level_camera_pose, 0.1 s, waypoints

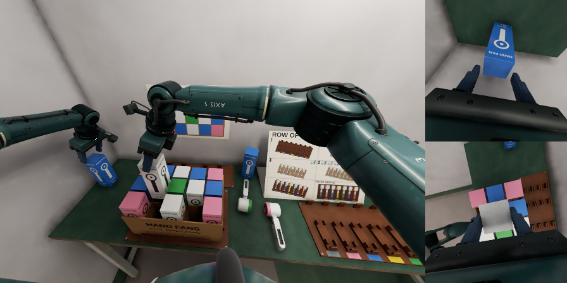R -181 293 309, -40 91 3, 8 0 100, 55. L -516 402 455, -40 91 7, -18 0 -98, 64. Base. Head 5 36. Camera 578, 0 59 81, 100 0 0
R455573327460591503508500600055 L371600364460591507482500402064 B500500500 E500500

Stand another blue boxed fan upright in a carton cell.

R455580327460591503508500600052 L371606363460591508482500402056 E501500
